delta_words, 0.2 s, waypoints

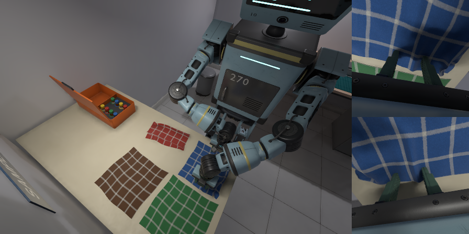R 285 817 471, 0 100 0, -86 0 51, 46. L 174 817 289, 0 100 0, 85 0 -53, 47. Base. Camera 831, 4 74 67, 100 -6 0

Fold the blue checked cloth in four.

R left 1 down 2 near 1 tipleft 1 close 4 L right 1 down 2 tipaway 0 close 5
